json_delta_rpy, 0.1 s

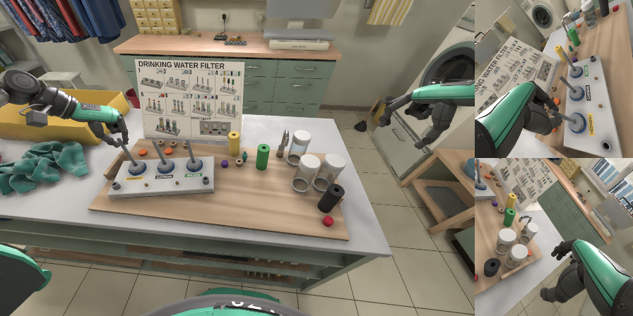R 472 -326 1122, 2 1 -100, 86 51 2, 68, tips 15 5 124, 24 89 125, 6 89 125, -10 40 66, -22 39 60. L 459 410 1023, 1 -2 -100, -65 76 -2, 2, tips 15 -33 124, 16 -55 126, 6 -45 63, -10 -43 56, -22 -42 51. Base. Head 7 45. Camera 100 10 1391, 67 9 -74, 12 -99 -1

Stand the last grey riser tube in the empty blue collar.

{"left": {"grip": 0.06, "thumb": {"thumb_x": -0.1, "thumb_y": 1.3, "thumb_z": 0.1}, "index": {"index_x": -0.5, "index_y": -1.4, "index_z": 0.0}}}
